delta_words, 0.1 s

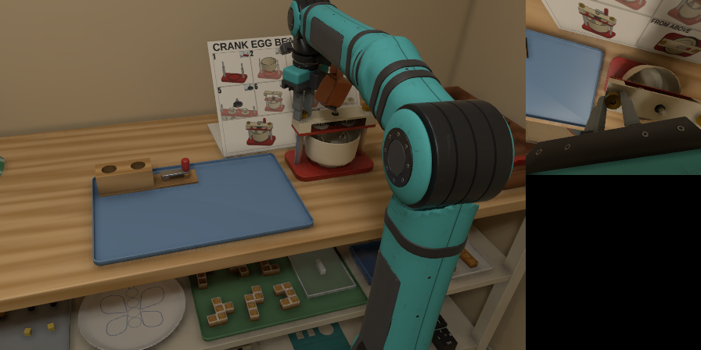R 112 502 998, 0 100 0, 71 0 70, 25. Camera 662, 2 57 82, 100 -3 0

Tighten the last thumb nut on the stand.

R left 1 near 1 cw 18 close 10
